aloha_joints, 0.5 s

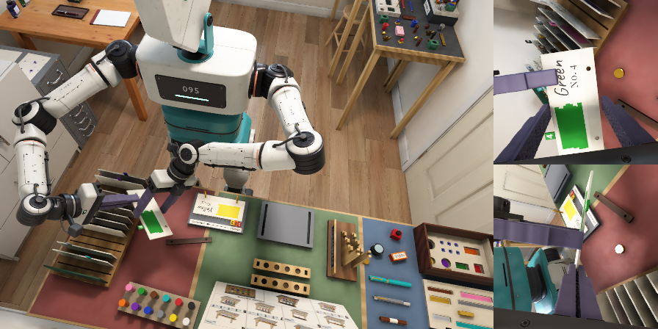R joints 75 41 -75 77 -52 98 -4, 416 -135 192, -52 57 -64, 43 -48 -77, 2. L joints 105 20 -111 121 -126 49 -19, 436 -75 178, 43 -48 -76, -52 56 -64, 85. Torso joints 385. Base. Camera 743 226 1032, -53 -4 -85, -16 99 5
[1.827, 0.354, -1.931, 2.104, -2.197, 0.849, -0.331, 0.66, 1.314, 0.721, -1.315, 1.337, -0.906, 1.709, -0.066, 0.02, 0.385, 0.000, 0.000, 0.000]

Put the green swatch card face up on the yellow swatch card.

[1.825, 0.356, -1.929, 2.102, -2.200, 0.848, -0.333, 0.54, 1.313, 0.720, -1.316, 1.336, -0.906, 1.710, -0.066, 0.16, 0.385, 0.000, 0.000, 0.000]
